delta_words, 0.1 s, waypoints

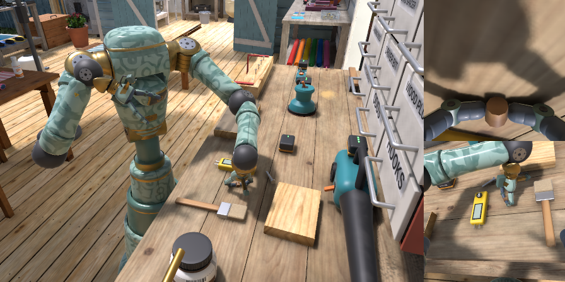R -162 346 727, 82 58 1, -18 27 -95, 83, tips 0 -50 96, 0 49 97. L 70 608 728, -5 90 43, -99 0 -12, 11, tips 0 13 84, 0 -10 85. Camera 607, -1 52 85, 100 2 0

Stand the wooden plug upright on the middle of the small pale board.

R right 0 tipaway 0 L away 1 tipaway 0 close 11t500497498i500506497
